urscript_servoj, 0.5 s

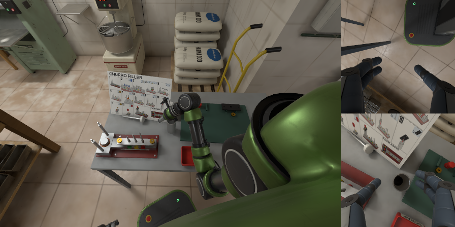R joints 12 -1 128 40 -107 82, 503 -237 996, 48 -9 -87, 6 -99 14, 74, tips 0 -46 146, 12 45 147, -12 45 146. L joints -4 -51 133 0 -106 0, 138 216 817, 27 -2 -96, -96 7 -27, 70, tips 0 44 145, 12 -43 147, -12 -43 147. Torso joints 660. Base. Head -28 54. Camera 95 -34 1656, 51 -27 -81, -47 -88 0
servoj([0.2023, -0.0209, 2.2337, 0.7039, -1.8611, 1.4288]) # right
rq_move(105) # right
set_thumb([0.000, -0.046, 0.146]) # right
set_index([0.012, 0.045, 0.147]) # right
set_middle([-0.012, 0.045, 0.146]) # right
servoj([-0.0747, -0.8926, 2.3209, -0.0007, -1.8494, -0.0014]) # left
rq_move(114) # left
set_thumb([0.000, 0.044, 0.145]) # left
set_index([0.012, -0.043, 0.147]) # left
set_middle([-0.012, -0.043, 0.147]) # left
set_torso([0.660])
set_base([0.000, 0.000, 0.0000])
set_head([-0.4874, 0.9494])

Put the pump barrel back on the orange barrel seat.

servoj([0.2339, 0.0664, 2.1279, 0.6872, -1.7530, 2.1013]) # right
rq_move(106) # right
rq_move(113) # left
